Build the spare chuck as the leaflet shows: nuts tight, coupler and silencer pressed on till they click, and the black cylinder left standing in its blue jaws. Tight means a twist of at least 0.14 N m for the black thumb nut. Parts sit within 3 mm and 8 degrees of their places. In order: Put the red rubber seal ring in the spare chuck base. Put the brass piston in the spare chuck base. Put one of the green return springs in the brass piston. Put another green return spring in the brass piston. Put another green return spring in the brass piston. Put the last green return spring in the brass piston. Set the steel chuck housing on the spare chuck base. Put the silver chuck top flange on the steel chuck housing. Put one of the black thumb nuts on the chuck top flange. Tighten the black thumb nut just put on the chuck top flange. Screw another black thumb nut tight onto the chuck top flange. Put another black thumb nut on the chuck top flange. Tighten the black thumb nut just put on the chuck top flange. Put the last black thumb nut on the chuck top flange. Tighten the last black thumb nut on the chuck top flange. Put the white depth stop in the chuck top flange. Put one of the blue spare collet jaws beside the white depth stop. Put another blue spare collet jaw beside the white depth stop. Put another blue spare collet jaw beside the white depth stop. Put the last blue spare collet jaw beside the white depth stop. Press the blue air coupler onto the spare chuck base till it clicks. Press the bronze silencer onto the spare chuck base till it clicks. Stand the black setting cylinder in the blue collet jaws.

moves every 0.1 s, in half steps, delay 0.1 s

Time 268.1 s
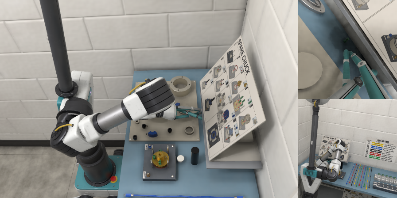C550 R538765447595528516525467409048t500579673i498508713m500496713e486667391

R547504502
R524500503
hold
hold
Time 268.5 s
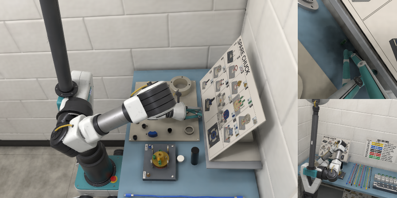C550 R547766447594529516525467409048t500579673i498508713m500496713e487668388

hold
R509500504
R522504506
R539510508
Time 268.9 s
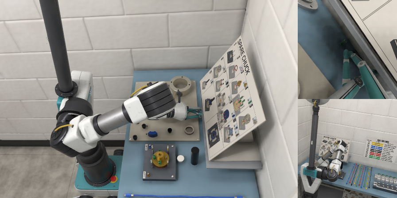C550 R549766447594529516525468409048t500579673i498508713m500496713e487668388

R549514510
R554516512
R552516512
R538510516
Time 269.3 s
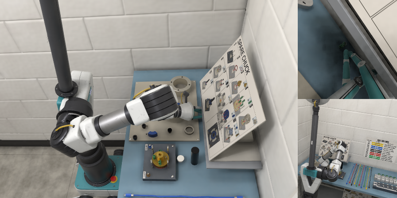C550 R557769448594529516525467409048t500579673i498508713m500496713e488671388

R522508520498500501500e506514515
R508502523498498501500e501504518
R498500526500496500500
R493498529500492500500
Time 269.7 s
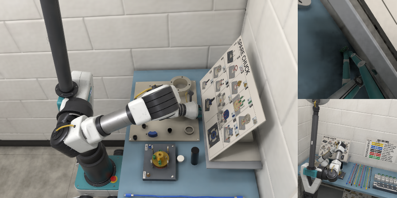C550 R561770451594529516525467409048t500579673i498508713m500496713e489674390

R489496531500488500500
R486496533499486503500
R487496534499484503500
R487496534498484505500
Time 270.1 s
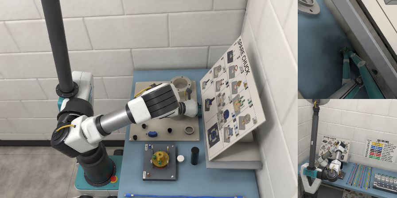C550 R560770456593530522532467411048t500579673i498508713m500496713e489673391

R485496535498484505500
R485496535498484505500
R483496536498484505500e496490500
R484496534497484504500e496490500
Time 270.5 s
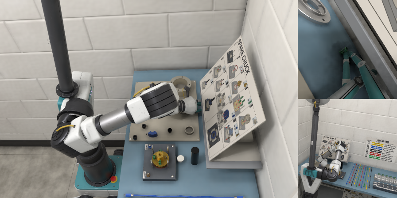C550 R557770463590533530540468414048t500579673i498508713m500496713e488672390

R482496535497484504500e496490500
R481498533498484505500e496492500
R482496535497482506500
R481494533497482506500
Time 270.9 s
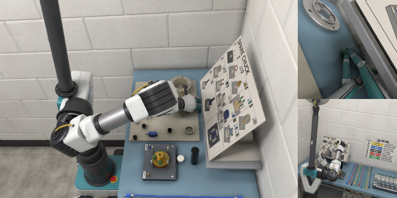C550 R555770469586535538549468419048t500579673i498508713m500496713e488670391

R479494532497484506500e500498479
R481496531497486506500e506508469
R479496532497488506500e505506479
R477494533497492506500e499498498
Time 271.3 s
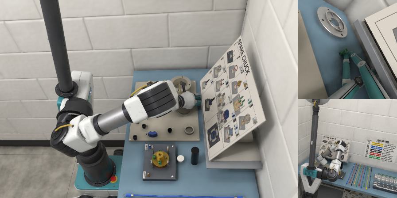C550 R552770474581539544556468424048t500579673i498508713m500496713e487669389

R475494534495496507500
R473496535495498507500
R476494531495498507500
R473496530497500506500
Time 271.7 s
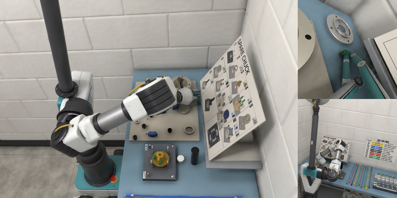C550 R548770479578543546560469427048t500579673i498508713m500496713e486667390

R473496530498500505500
R475496530
R478498526
R482498521498500501500e495496521
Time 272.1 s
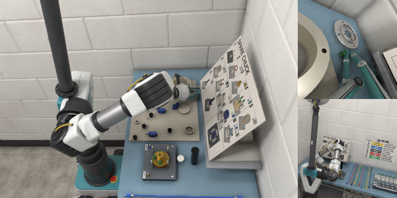C550 R543770484576546545562470427048t500579673i498508713m500496713e485666395

R485498518e496498518
Re498500513
hold
R503498496
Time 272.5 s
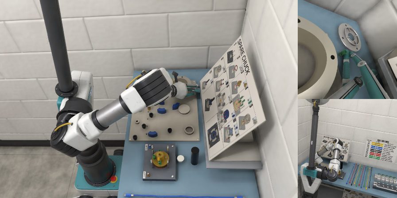C550 R541770487576547545562470427048t500579673i498508713m500496713e484665398

R504498491
R494494485
R479488482
R457480476e489476479
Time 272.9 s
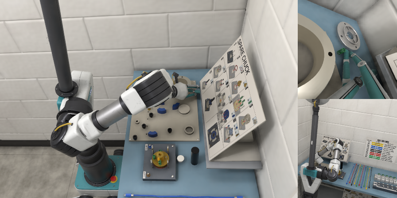C550 R541769485576547545562470427048t500579673i498508713m500496713e484665397

R444474469e483470477
R447476470e484472479
R457480476e488480482
R474488487e494490489
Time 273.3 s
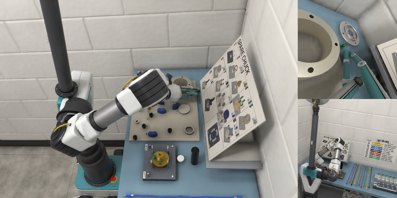C550 R533766480576547545562470427048t500579673i498508713m500496713e482660393

Re497496495
hold
hold
hold
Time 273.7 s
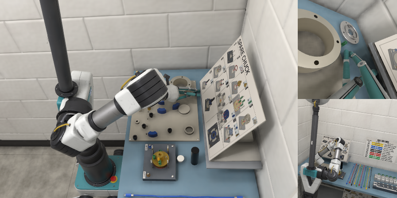C550 R531765479576547545562470427048t500579673i498508713m500496713e481659392

hold
R487498493
R474498482
R456496465
R444492455e494488472
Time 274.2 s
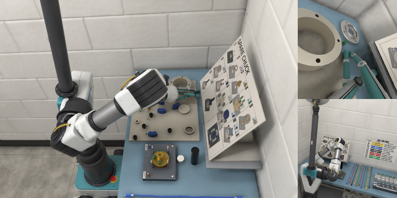C550 R529765478576547545562470427048t500579673i498508713m500496713e480659391

R441480455e484476470
R445462466e472464474
R454442486e460450476
R466428500e451444477
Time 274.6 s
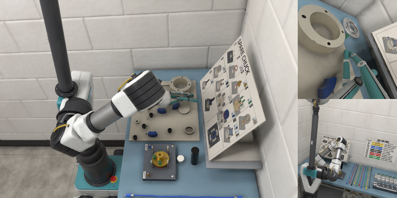C550 R520762470576547545562470427048t500579673i498508713m500496713e478655387

R475434509e454450482
R483448511e465462485
R491470509e479480491
Re492492493
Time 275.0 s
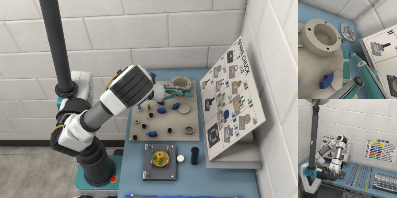C550 R515751470576547545562470427048t500579673i498508713m500496713e470646384

hold
R498496501
hold
hold
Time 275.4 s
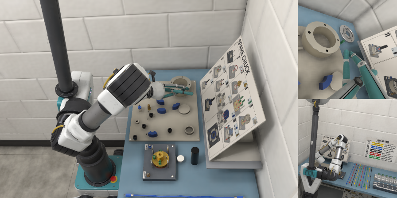C550 R515750471576547545562470427048t500579673i498508713m500496713e469645384

R497496504e510506490
R497486504e524518469
R497472504e532524451
R496458502501500497500e534524441
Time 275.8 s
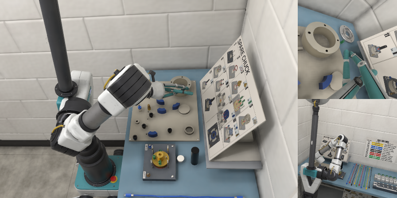C550 R515749471576547545562470427048t500579673i498508713m500496713e470646382

R497446499e527518437
R496436502e518510438
R496440502e511502449
R497452504e508496464
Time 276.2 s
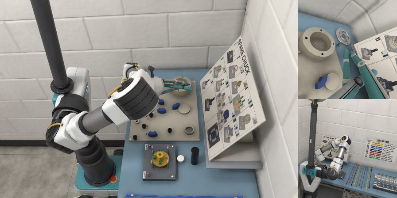C550 R515741471577546545561469427048t500579673i498508713m500496713e474648373

R499456503e505492472
R499456503e504488473
R498454501e502486474
R496452502e502484474
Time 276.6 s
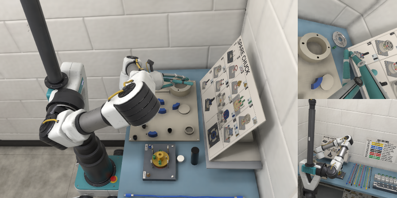C550 R515732471577546545561469427048t500579673i498508713m500496713e475647368

R499448503e501484472
R499450503e500484475
R499454503e501484477
R499452503e501484477
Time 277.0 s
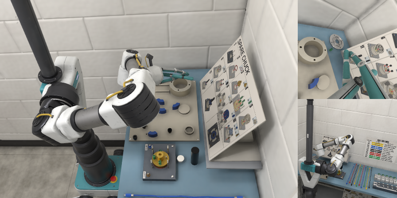C550 R515724471577546545561469427048t500579673i498508713m500496713e475644364

R499452503e501482477
R497452504e500482479
R497454504e500484479
R499460503e501486481
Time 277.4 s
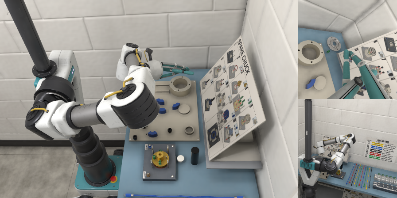C550 R515717471576546545561469427048t500579673i498508713m500496713e475640361

R498460501e502488478
R498460501500500500500e503488480
R499454503e504490477
R499452503e505492479
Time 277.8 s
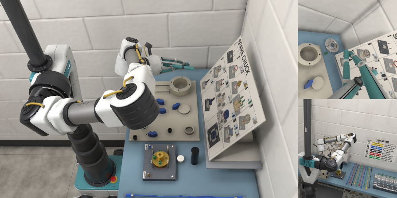C550 R515710471576546545561469427048t500579673i498508713m500496713e475638359

R499452503e505496477
R497456504e508502477
R497466504e509512479
R497478504500500500500e510526481
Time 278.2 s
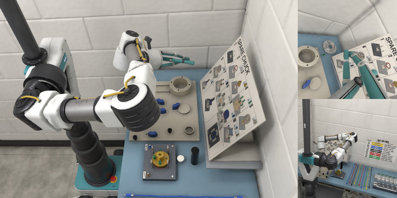C550 R515703471576547545562469427048t500579673i498508713m500496713e476637357

Re508530485
hold
R498498501500500500500
hold
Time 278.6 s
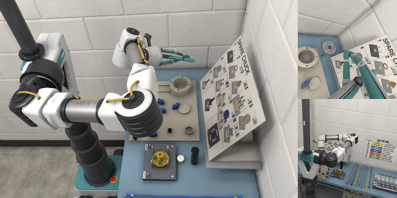C550 R515700471576547545562470427048t500579673i498508713m500496713e478640355

hold
B500502500
B501511500
R498496505 B502526500
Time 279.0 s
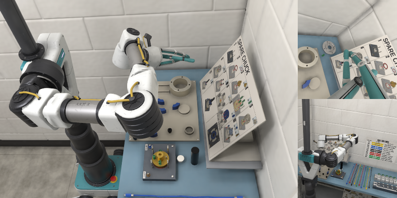C550 R515700471576547545562470427048t500579673i498508713m500496713e478641355

B502542500
B502550500
B503550500
B502539500
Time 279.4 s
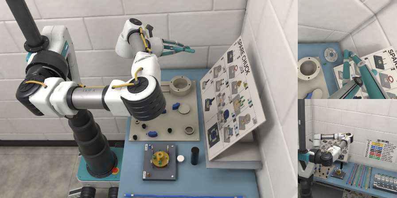C550 R517700489576547545562470427048t500579673i498508713m500496713e480640372

B501522500
hold
hold
R497496474
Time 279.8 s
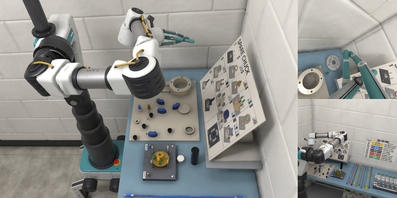C550 R518700499576547544562469428048t500579673i498508713m500496713e480640380

hold
hold
hold
hold
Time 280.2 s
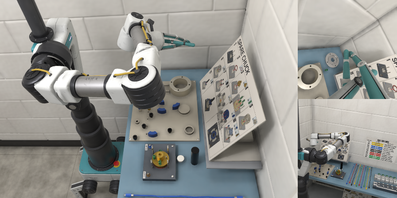C550 R518700495576547545562470427048t500579673i498508713m500496713e480641379

hold
hold
hold
R498498501 B500500500
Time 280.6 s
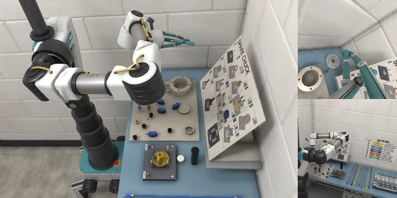C550 R518700497576547545562470427048t500579673i498508713m500496713e481641381

R494506501499500503500
R487528498500498512500e496502493
R476558493498498526500e495502482
R461588483500498541500e492504473
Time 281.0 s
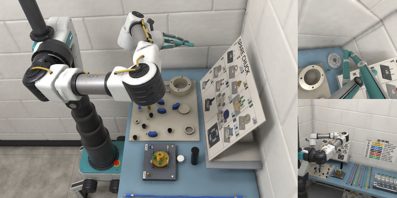C550 R517703496574550545563472428048t500579673i498508713m500496713e481641380

R441610475504498557500e487502464
R423622471510502572500e484504458
R409620470516508584500e481504453
R401606472526516593500e478504446
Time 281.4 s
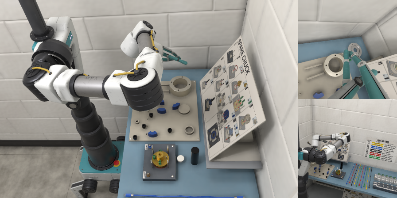C550 R506723492554570547568496427048t500579673i498508713m500496713e479641376

R407582480536528596500e475506445
R425552488545540596500e472508440
R455524497551550590500e471510443
R495502498554560582500e470510446
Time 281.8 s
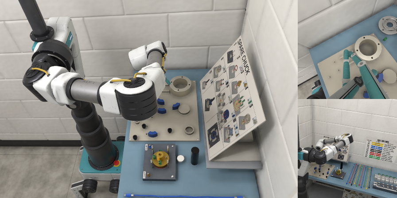C550 R489737489521579557544545422048t500579673i498508713m500496713e476642368

R535488497555568572500e470510446
R566482487553572560500e471514452
R586482478546570548500e473518451
R590484469540564535500
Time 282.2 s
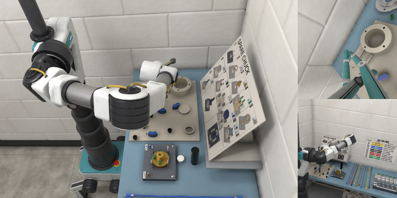C550 R492735489515568572496573432048t500579673i498508713m500496713e471642361

R582490467530554525500
R563494470522540515500
R540496481514524508500
R516498491506512503500
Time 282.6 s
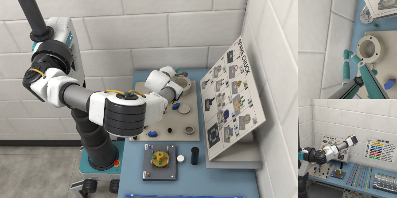C550 R509733483530556577461581456048t500579673i498508713m500496713e468642356

hold
hold
hold
hold
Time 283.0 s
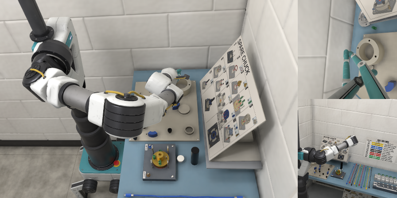C550 R511732482532555577459582459048t500579673i498508713m500496713e468642355

hold
hold
Re494518485
R495498507
hold
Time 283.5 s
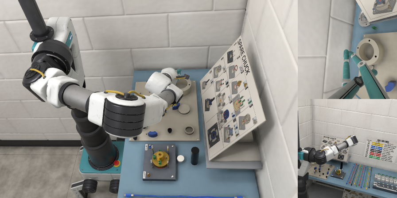C550 R511733482532555577459582459048t500579673i498508713m500496713e468642356

R494498506
hold
hold
hold
hold
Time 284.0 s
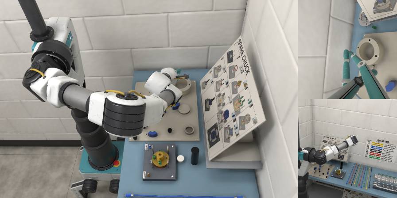C550 R510733482532555577459582459048t500579673i498508713m500496713e468642356

R497496506
R496490514504504503500
R496480523509508509500
R497466536517512514500e501516493
R500452546522516520500e503520496
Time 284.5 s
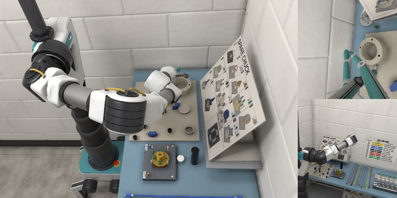C550 R510731484533553578456582462048t500579673i498508713m500496713e468641357

R502442554527522524500e506514503
R507436558530528529500e509508509
R511434558533534535500e511508512
R518436554534540538500e513506516
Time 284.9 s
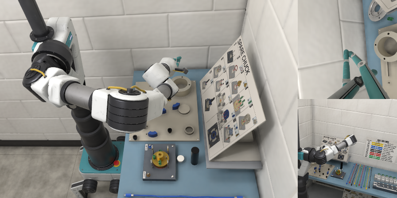C550 R511721493536546581440578481048t500579673i498508713m500496713e470641359

R523444547535544543500e514506522
R526458540532548546500e516504525
R528474530527552549500e517504527
R526492518521554550500e516500530
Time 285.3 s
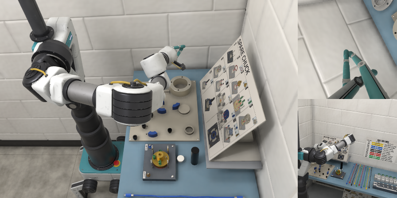C550 R516712500545541579422561513048t500579673i498508713m500496713e473641363

R520510507514554551500e516502530
R513530495507554551500e515500528
R504544486502552549500e515500531
R492556477495550546500e514496529
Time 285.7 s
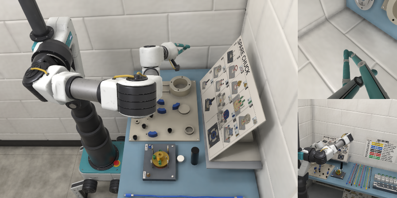C550 R521714500554550567416533543048t500579673i498508713m500496713e476641369

R482560471492546543500e512496530
R473560467488542541500e511498528
R468558467487536534500e510496522
R467550468486530528500e508496519
